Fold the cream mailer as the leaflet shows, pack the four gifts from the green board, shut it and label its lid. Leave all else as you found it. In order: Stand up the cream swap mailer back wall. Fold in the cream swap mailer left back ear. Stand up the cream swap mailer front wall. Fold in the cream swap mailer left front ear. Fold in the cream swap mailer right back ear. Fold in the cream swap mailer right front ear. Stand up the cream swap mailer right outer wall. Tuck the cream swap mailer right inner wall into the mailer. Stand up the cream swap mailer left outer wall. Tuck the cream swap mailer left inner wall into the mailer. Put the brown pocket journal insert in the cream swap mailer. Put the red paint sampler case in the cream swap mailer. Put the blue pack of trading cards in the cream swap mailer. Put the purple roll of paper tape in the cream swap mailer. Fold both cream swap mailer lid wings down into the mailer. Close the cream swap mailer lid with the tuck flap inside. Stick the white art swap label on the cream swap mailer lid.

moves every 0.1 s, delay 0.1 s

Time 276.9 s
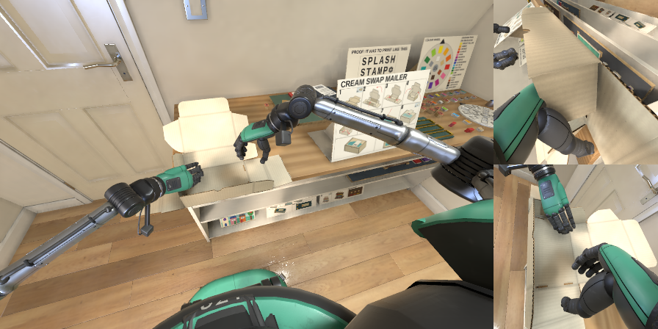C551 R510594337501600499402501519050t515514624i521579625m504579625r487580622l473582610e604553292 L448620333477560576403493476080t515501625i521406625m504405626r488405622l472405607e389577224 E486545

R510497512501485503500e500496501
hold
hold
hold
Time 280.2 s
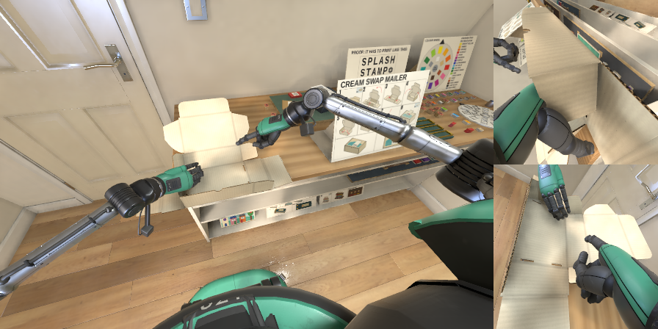C551 R523605355496600501403496525000t529583587i527643598m505528587r492526588l482529589e605555290 L448621333477560576403492476080t515501624i521406626m504405626r488405622l472405607e390577224 E486545

R531531541501512502500m500500495r500497492
R528532541501510502500t499500500m500501496r500498494l504500497
R519536540501503502500t499500500m500501496r500499494l504500497
R507541539501495501500m500501496r500500495l504500497
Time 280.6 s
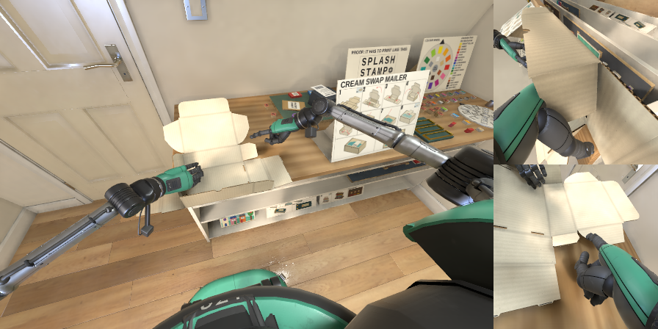C551 R533619371493600502406493534000t527584587i527644596m505528581r492524581l483528586e601560291 L448621334477560576403492476080t515501624i521406625m504405626r488405622l472405607e389577224 E486545

R490539532501487501500m500501496r500500496l504500497 Lt499500501
R474526522501482503500m500501496r499500496l504501497
R464513511502481505500m500502496r499501496l503501497
R461507503504483505500m500502497r499501496l503501497
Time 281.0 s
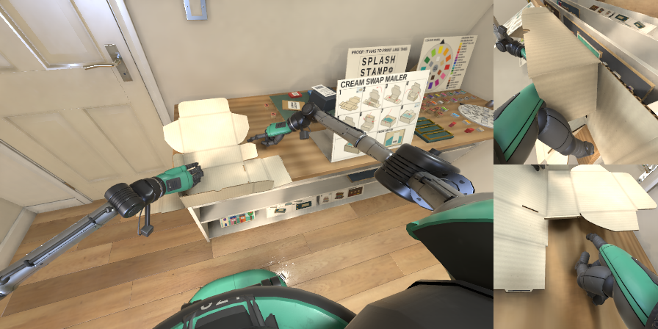C551 R523628378488599501401488512000t527584587i527644596m506530576r492525577l483528583e581566301 L448621333477560576403493476080t514501625i521406625m504405626r488405622l472405607e390577224 E486545

R464504496506486505500m500502497r500501496l504500496e479503507 Lt500499500
R469501490508488505500m500502497r500501496l504500496e497504499
R480493484508490505500m500502497r500501496l503500496 Li508496499
R493483479508490504500i499501499m500502497r499501496l503500496 Lt501500500
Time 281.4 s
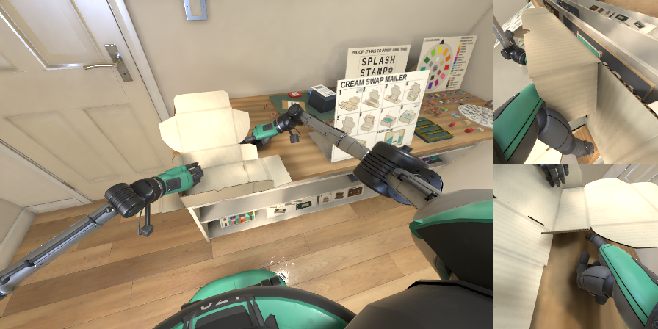C551 R513628375481598508402482495000t527584587i527643597m506532572r492526573l483527579e578568301 L448621333477560576403492476079t514500625i521406625m504405626r488405622l472405607e390577224 E486545

R503478477507491504500i499501500m500502497r499502497l503500496
R505483475505493504500m500502497r499502497l502500496
R505490479502495503500i500501498m500502497r499502497
Ri501503495m500502497r499502497l502501497
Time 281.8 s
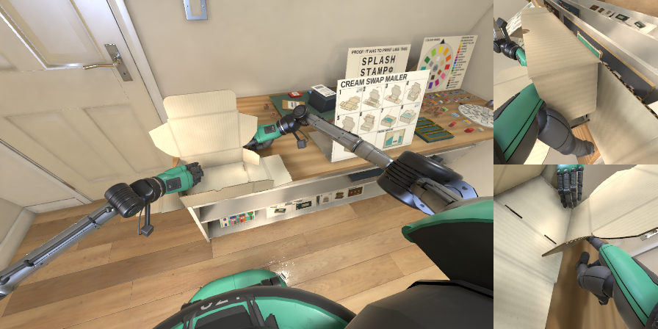C551 R514621365476596514404478484000t527584587i525642599m505535568r492529568l483527575e590568295 L448620333477560576403493476080t515500625i521405624m504405626r488405622l472405607e389577224 E486545

Ri503503495m500503497r499502497l501501497
Ri504504495r499502497l501501497 Li507498501
R500501500i504502498m500503498r500502497l501501497 Lt500501500i506499501
R500501500i503500500m500503498r500502497l502501496
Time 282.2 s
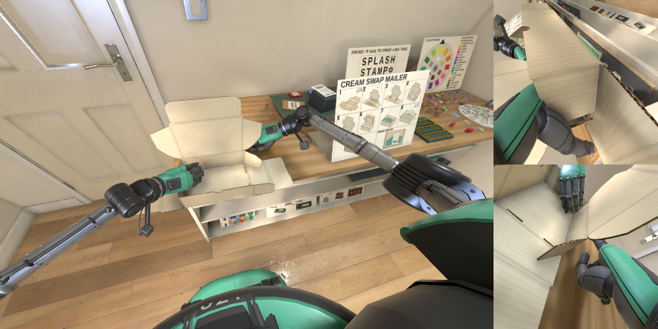C551 R514620365475596513404478483000t527584587i528646593m505538566r491531564l482528572e590568295 L449621333477561576403493477081t515500625i522403625m504405626r488405622l472405607e389576224 E486545

Ri501497504r500502497l501501496 Lt500499500i506500501m500501500r500501500
Ri499494507m500501499r499503498 Lt502485500m500511499r499511500
Ri497493508r499503498l501501497 Lt503478501m499508501r498511500
Ri496493507r499503498l501501497 Lt502478501m499511499r496511500
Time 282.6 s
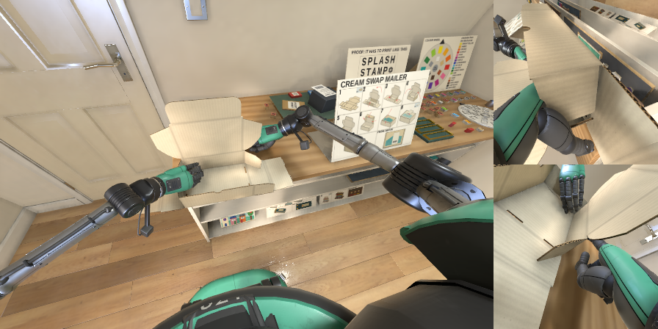C551 R514620365475596513404478483000t527584587i527641599m505540564r491535561l482529568e590568295 L449621333477561576403493477066t517490625i521404626m503413625r487414622l472405607e389576224 E486545

Ri496497503r500503498l501501497 Lt502476497m500511498r498511499
Ri498502498r500502498l501501497 Lt502475494m501511498r499511499
Ri501507493l500501497 Lt502475493m501510498r500510498
Ri505509490l500501497 Lt501476490m501510497r501510498
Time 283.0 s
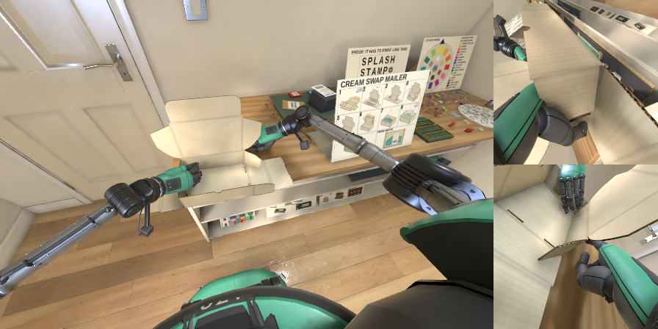C551 R514621365475596513404478483000t527584587i523641600m505540564r491537559l482530564e590568295 L449620333477561576403493477032t519462621i521404626m504425624r485426621l472405607e389576224 E486545

Ri508508490l500501497 Lt501478489m500510497r501510497
Ri510504493l500502497 Lt501479488m500510497r501510497
Ri509502495 Lt502481488m500509496r501510497
Ri505503495l500502498 Lt501488495m501509496r501509496
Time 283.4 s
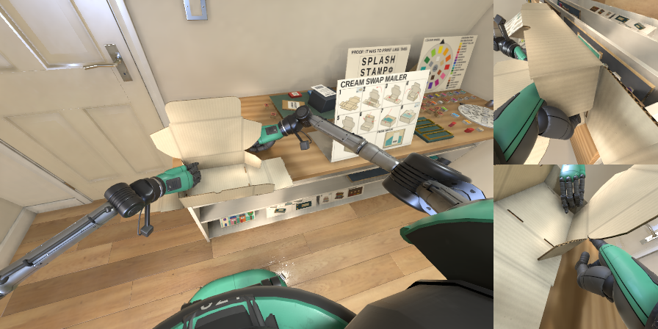C551 R514620365475596513404478484000t527584587i532647592m505540564r491538558l481532561e590568295 L449620333477561576403493477007t520441612i521404626m504433621r486437617l472405607e389576224 E486545

Ri499503495l500502498 Lt501489496i504499500r501509496
Ri493504495l500502498 Lr501509496
Ri491503496l500502498 Lt500488493
Ri491501498l500502498 Lt500487491m500509496
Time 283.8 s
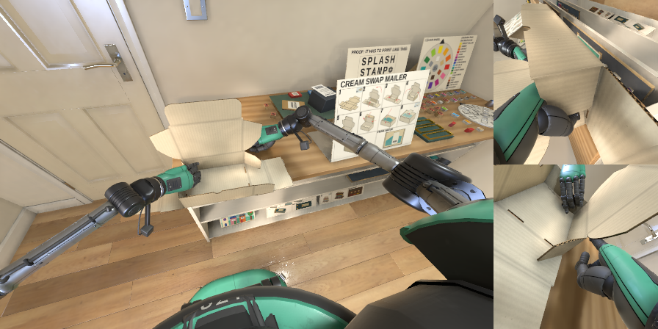C551 R514621365475596513404478483000t527584587i526650588m505540564r491538558l480534558e590568295 L449620333477561576403492477005t520439613i521405626m504432622r486438617l472405607e389576225 E486545

Ri498498503l500502498
Ri502495507l500502498 Li503499500
Ri504494508l500502498
Rl500502498
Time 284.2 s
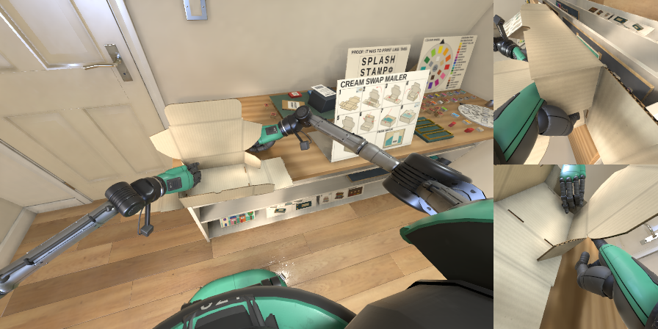C551 R514621365475596513404478483000t527584587i526645595m505540564r491538558l480537556e590568295 L449621333477562575403491477005t520439613i520405626m504432622r486438617l472405607e389576225 E486545

hold
Ri500499501l500501499
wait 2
R504499512500500499500
R508497521500500496500
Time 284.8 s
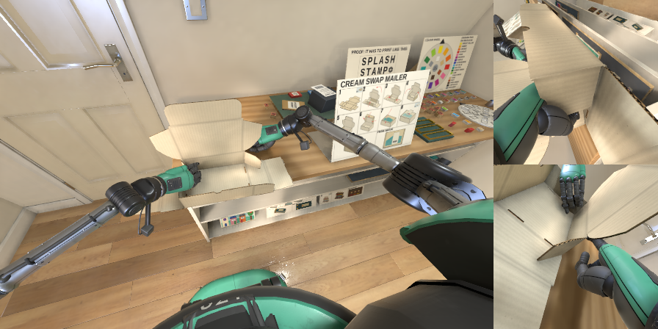C551 R514621365475596513404478483000t527584587i527643597m505540564r491538558l479538555e589568295 L449621333477561575403491477005t520439613i520405626m504432622r486438617l472405607e389577225 E486545

R512490518499501488500
R514485509497501479500
R516480503497501474500
R516480502497502474500
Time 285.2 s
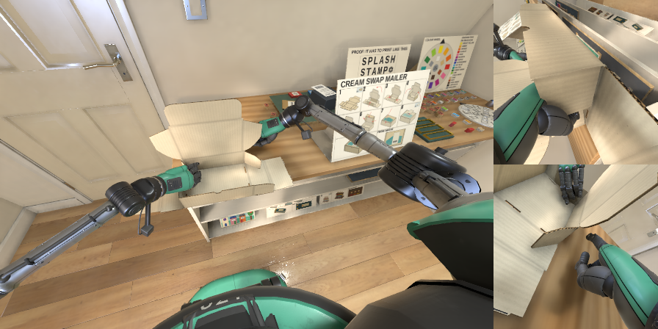C551 R521615370499599511401501484000t527584587i527643597m505540564r491538558l479538555e587561301 L449621333477561575403491477005t520438613i520405626m504432622r486438617l472405607e389577225 E486545

R516481502497502474500
R516482502497502474500
R513486501498501473500
R510491498499501474500e485483512
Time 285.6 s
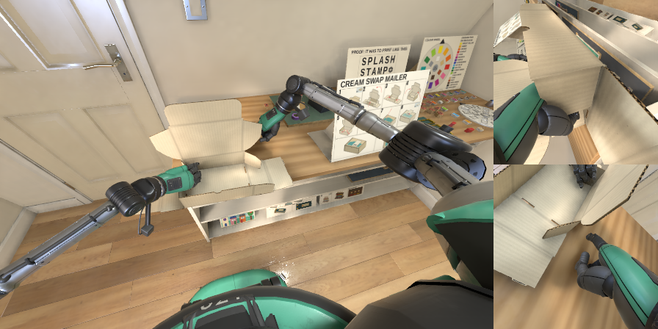C551 R530608370535593507407536487000t527584587i527643597m505540564r491538558l479538555e583553306 L449621333477561575403491477005t520438613i520405626m504432622r486438617l472405607e389577225 E486545

R506498489500502478500
R505503480501505483500
R506506469501509492500
R507506461500513501500
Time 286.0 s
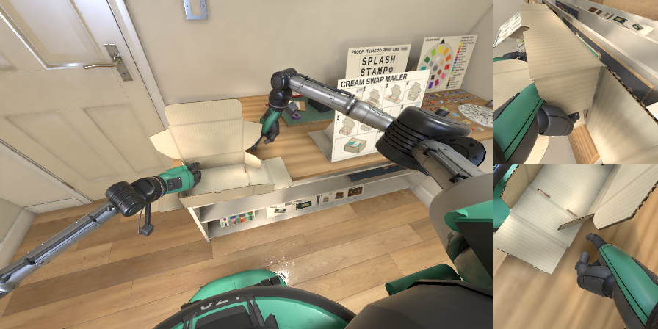C551 R533607363556583505418556494000t527584587i527643597m505540564r491538558l479538555e584551306 L449621333477561575403491477005t520438613i520405626m504432622r486438617l472405607e390577225 E486545

R503506457499518507500
R496506458500522509500
R488506461500524508500
R483507464501525508500i501500500
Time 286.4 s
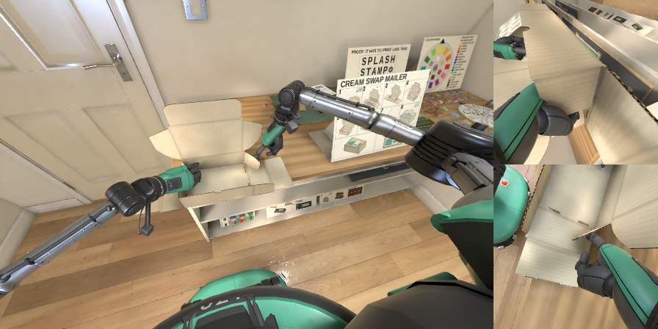C551 R533610347548587493414549514000t527584587i526643597m505540564r491538558l479538555e597552297 L449621333477561575403491477005t520438613i520405626m504432622r486438617l472405607e389577225 E486545

R477507468501525508500i502500501
R472507473502525508500i503499501e509502492
R467508480504524509500i504500500
R465509487505523509500i504501498
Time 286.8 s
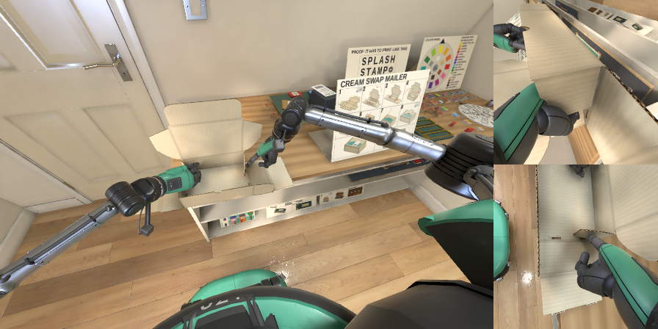C551 R523612334533592482419538545000t527584587i527642599m505540564r491538558l479538555e601554294 L449620333477561575403491477005t520438613i520405626m504432622r486438617l472405607e389577225 E486545

R466509496505520508500i502504495
R471507503505516506500i500505494
R481504505503509504500i497506493
Ri494504494
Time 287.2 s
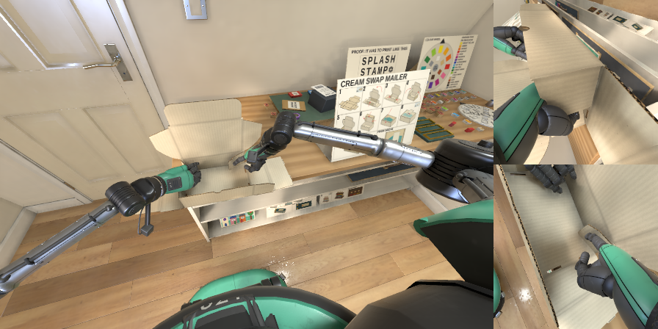C551 R511615332519596482431526567000t527584587i529645595m505540564r491538558l479538555e598558295 L449620333476561575403491477005t520438613i520405626m504432622r486438617l472405607e389577225 E486545

Ri493501498
Ri493502496
Ri495504495
R506499500499497498500i500504495
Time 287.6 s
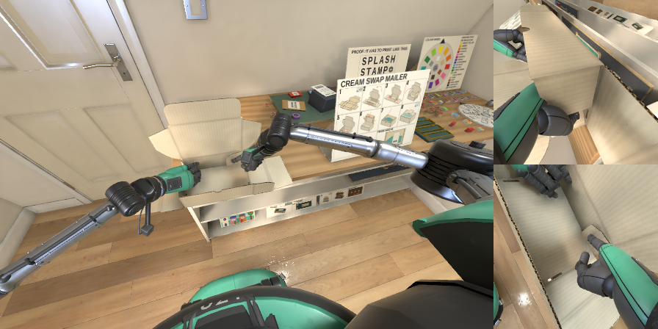C551 R510615332518597482431526567000t527584587i523645595m505540564r491538558l479538555e598558295 L449620333476561575403491477004t520438613i520405626m504432622r486438617l472405607e389577225 E486545

R518497499497491496500i504503495
R531493500496485494500i509502497
R541490503495481494500i510499500
R544484503496481495500i509495505
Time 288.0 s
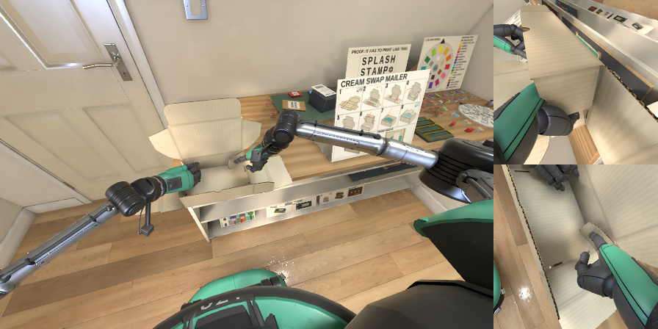C551 R519614332526595482423532556000t527584587i529649590m505540564r491538558l479538555e603554292 L449620333476561575403491476004t520438613i520406626m504432622r486438617l472405607e390577225 E486545

R545478500497483497500i501495506
R542474492499486500500i495497505
R538472482500490502500i493499502
R537481473500492502500
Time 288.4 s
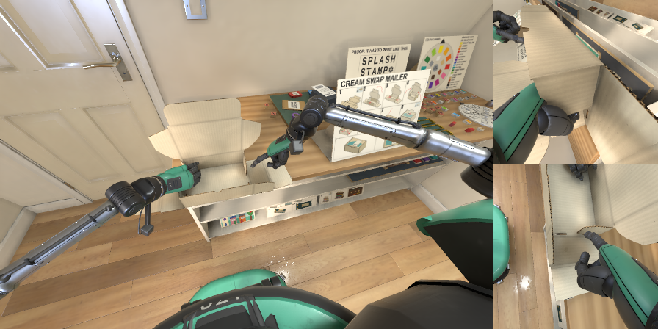C551 R538603329532594487413534536000t527584587i529644597m505540564r491538558l479538555e614545282 L449620333476561575403491477004t520438613i520406626m504432622r486438617l472405607e389577225 E486545

R539496467499493500500
R532511467499494500500i499500500
R517522470499495500500
R498527481499496499500
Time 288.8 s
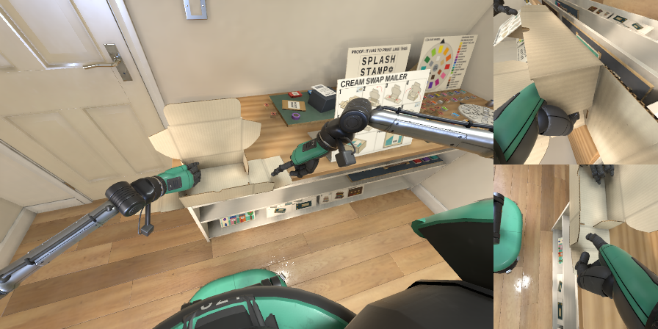C551 R551605316532594490410534528000t527584587i527643597m505540564r491538558l479538555e623535267 L449620333476561575403491476004t520438613i519406626m504432622r486438617l472405607e389577225 E486545

R481527495499496498500
R476519513499494496500
R481507530498489494500e477527537
R484497540498485492500e471522541
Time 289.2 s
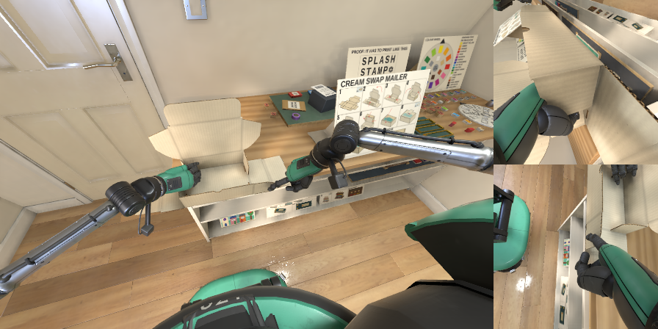C551 R544613319538592492410539519000t527584587i527643597m505540564r491538558l479538555e617544277 L449620333476561575403491477004t520438613i519406626m504432622r486438617l472405607e389577225 E486545

R480493542499481491500
R473493537500478490500i497502498
R466492531501478490500i496503497
R460492520501480490500i495503496
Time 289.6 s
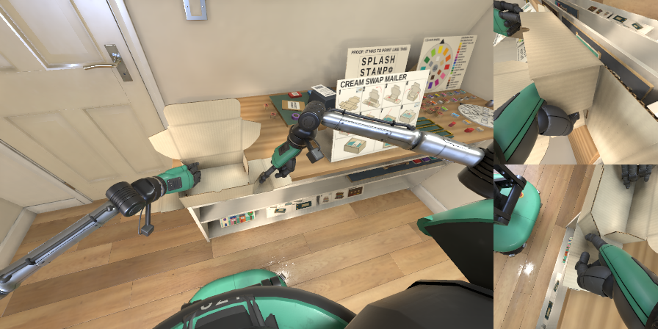C551 R537611333549587502413549496000t527584587i527643597m505540564r491538558l479538555e602552294 L449621333476561575403491476004t520438613i519406626m504432622r486438617l472405607e389577225 E486545

R456493507502483491500i496503496
R460495493502487494500i498502497
R469497483501493497500i502502498
R482499483i506500500
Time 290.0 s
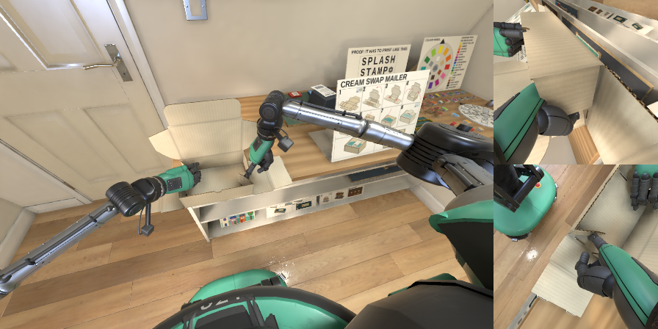C551 R521608335556581515421558479000t527584587i523645595m505540564r491538558l479538555e588554303 L449621333476561575403491477004t520438613i519406626m504432622r486438617l472405607e390577225 E486545

R492501490i509498502
R498501498500500500500i509498502
Ri508497502
Ri503497502
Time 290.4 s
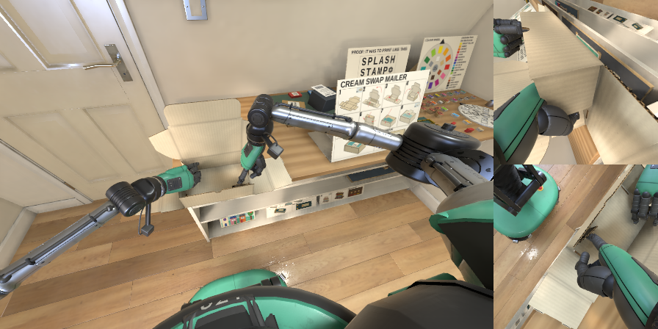C551 R518608331557581516422559479000t527584587i531644596m505540564r491538558l479538555e587555303 L449621333476561575403491477004t520438613i519406626m504432622r486438617l472405607e390577225 E486545

Ri498499501
Ri491500500
R508501509499503501500i491502499
R518502518499507504500i491501499
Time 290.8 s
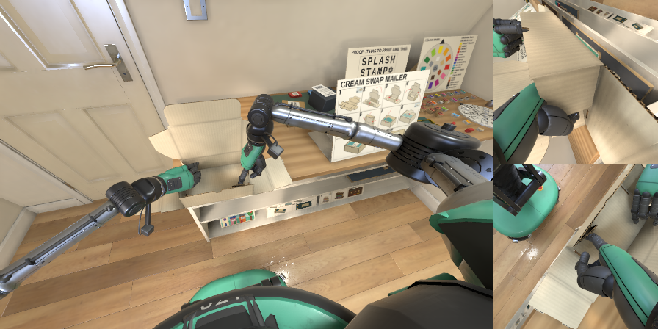C551 R519608332556581515421558480000t527584587i525642598m505540564r491538558l479538555e588555303 L449621333476561575403491477004t520438613i519406626m504432622r486438617l472405607e390577225 E486545

R534501518499512508500i493500500e532491483
R546500509499515511500i500501499
R549503492500519516500i505501499
R543510476501521519500i507501500
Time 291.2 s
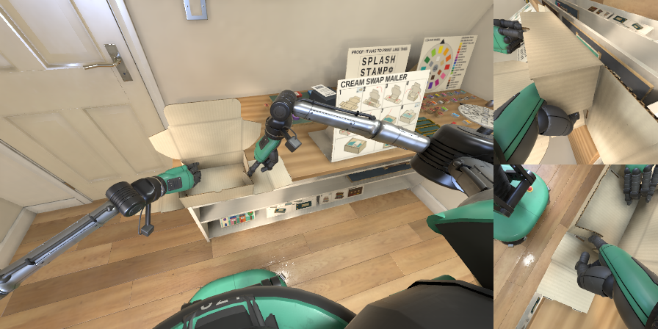C551 R533608335548588505413548493000t527584587i521643597m505540564r491538558l479538555e605551292 L449621333476561575403491477004t520438613i519406626m504432622r486438617l472405607e390577225 E486545

R536516464503522521500
R532518460504522522500
R530520459504522522500i501501499
R528522460503521522500i500502498
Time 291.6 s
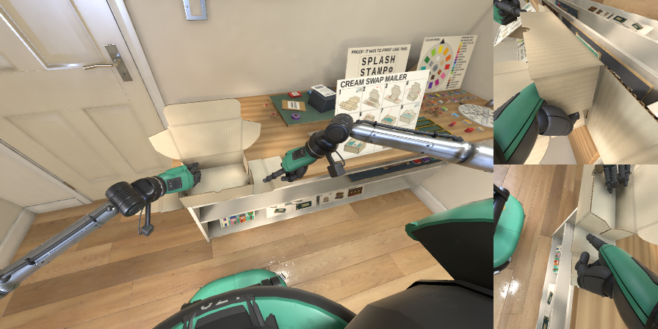C551 R548616319517599499405516526000t527584587i527644597m505540564r491538558l479538555e624535266 L449621333476561575403491477004t520438613i519406626m504432622r486438617l472405607e389577225 E486545

R519527469504519519500
R509533480504516514500i500501498
R499535490504511510500
R495532495503508507500i501502497
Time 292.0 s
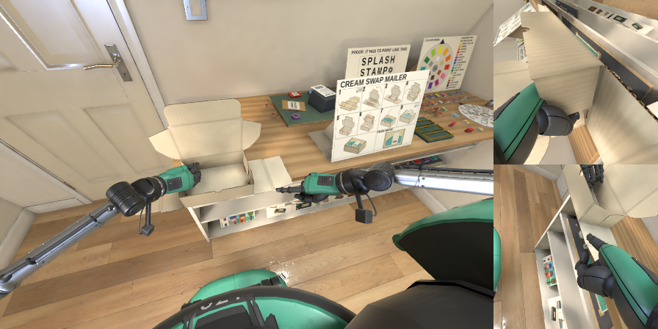C551 R552628309495600503412494547000t527584587i526644597m505540564r491538558l479538555e626527257 L449621333476561575403491477004t520438613i519406626m504432622r486438617l472405607e390577225 E486545

R492528499503506506500
R490522503502505505500i501504495
R488516508502504503500i500503496
R487509514i500502497e497517510 Le502504497
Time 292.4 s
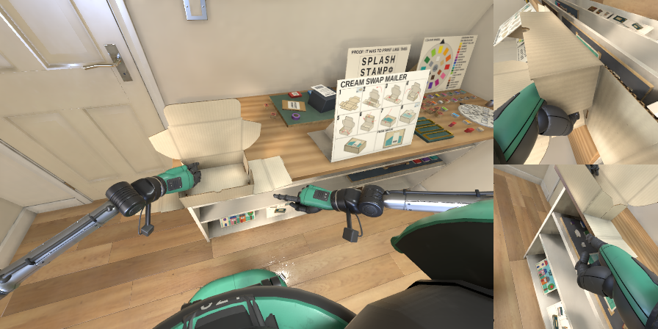C551 R548636310488599506416487553000t527584587i527646594m505540564r491538558l479538555e625534261 L449620333476561575403491477004t520438613i519406626m504432622r486438617l472405607e389576225 E486545

R487503518501501500500i500499501
R491489519i500498503
R496486513499499499500i499496504 Li504498500
R498479513499495498500 Li504498500
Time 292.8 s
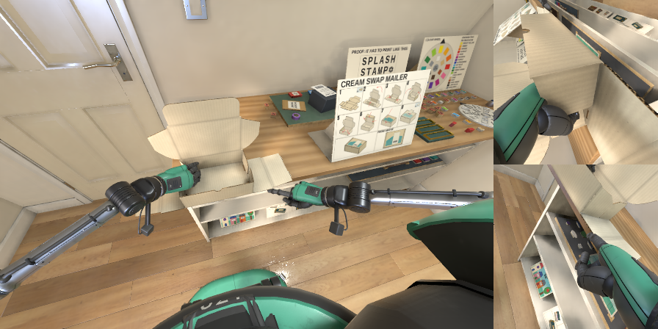C551 R545635316489599507416487553000t527584587i528643598m505540564r491538558l479538555e624537264 L448620334476561575403491476004t520438613i519407626m504432622r486439616l472405607e390577225 E486545

R497480514499491498500i497502497
R496480514499490499500i496505494
R493479516499487499500i495509490
R489476519499483498500i496509489 Li503498500
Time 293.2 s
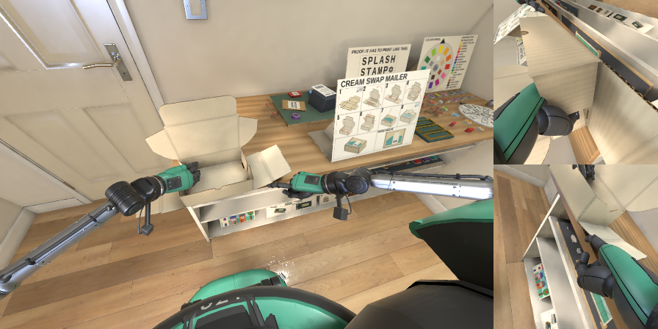C551 R544629320490599505410489543000t527584587i526641600m505540564r491538558l479538555e624537264 L448620334475561575403491476003t520438613i518407626m504433622r487440616l472405607e390577224 E486545

R484475521499480497500i498508489
R480477522499479496500i502504495
R479479522499478497500i507503495e485508531
R478480523499479498500i510503496
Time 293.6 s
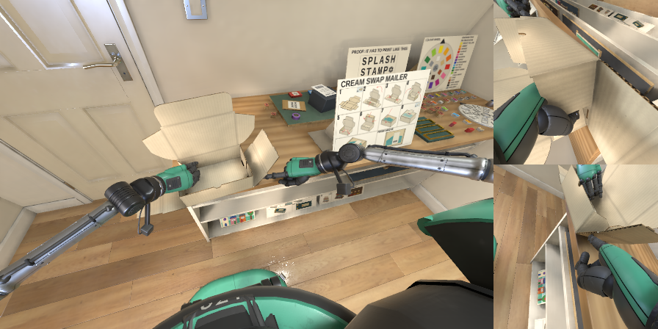C551 R539620327495600501402495517000t527584587i523644596m505540564r491538558l479538555e620540274 L448620334476561576403491476003t520438613i517407626m503433622r487440616l472405607e390577224 E486545

R480477525499481499500i510503495
R485474526500484499500i508503495
R490472527500487500500i502504494
R493473525500490500500i494507492
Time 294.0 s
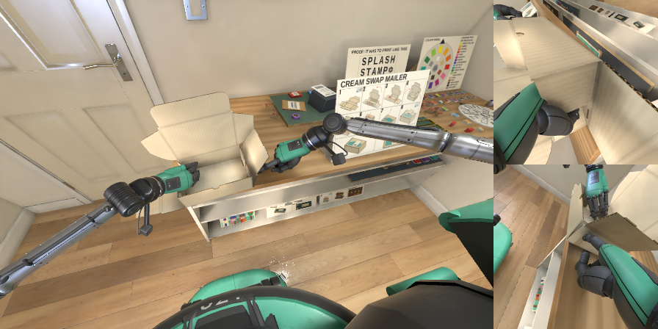C551 R533610338497600500401497490000t527584587i534637602m505540564r491538558l479538555e613542285 L448620334477561576403492476003t520438613i516407626m503433621r487441616l472405607e389576224 E486545

R494480518499493501500i492510490
R496488510i492510490
Ri491509489
R498498502500500500500i491509489
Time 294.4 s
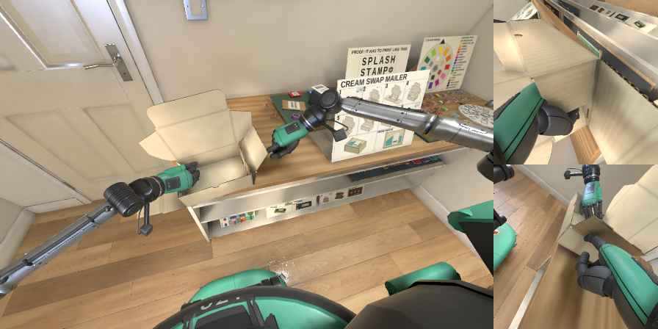C551 R532604342497600499401497483000t527584587i528640600m505540564r491538558l479538555e610542288 L448620334477560576403493476003t520438613i514407626m503433621r487442616l472405607e389577224 E486545

Ri492509489
Ri496508489
Ri501506492
Ri506503496 Lt500488491i504499500
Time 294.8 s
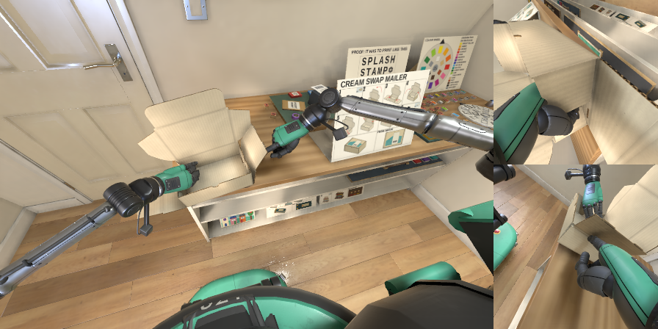C551 R532604343497600500402497483000t527584587i522643597m505540564r491538558l479538555e610542289 L448620334477560577403493476003t520438613i514407626m503433621r487442616l472405607e389577224 E486545

R502503500500503501500i510503496
R508509497500505501500i510503496 Lt500487491
R513513493499507500500i510503496 Lm501507497
R514515491499507500500i508503495
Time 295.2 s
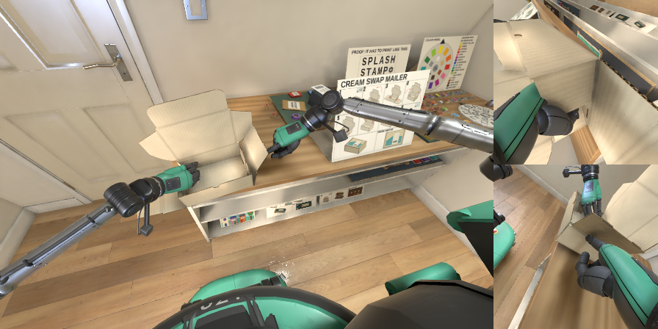C551 R535607341497600500401497489000t527584587i530643598m505540564r491538558l479538555e612542286 L448620334477561576403492477002t519437612i515406626m503432622r487441616l472405607e389577224 E486545

R512516490500507500500i504503495 L499511498499499503500
R509517488500507501500i498504495 L498510498501499503500
R506517487500507501500i491504495 L498509499502500502500
R504518486500507501500i491501498 L497508499503500502500m501507497
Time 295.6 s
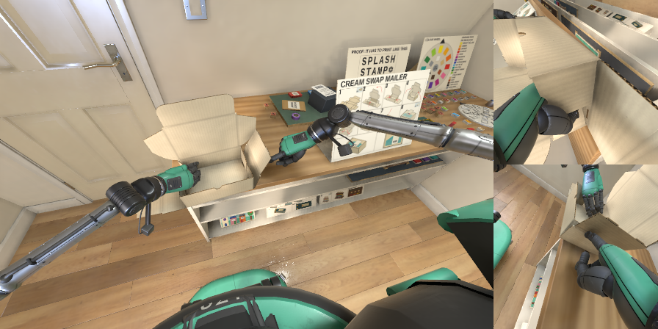C551 R539614337495600500400495499000t527584587i529647593m505540564r491538558l479538555e616542280 L448621334475560576403490476002t520436612i517406626m503432622r486440616l471405607e390577224 E486545

R502517486500506500500i490500499 L497507499504500502500
R502516487500506500500i493496504 L497506499505500502500i500501500
R502514491500504499500i499492510
R500509495500502498500i508492511
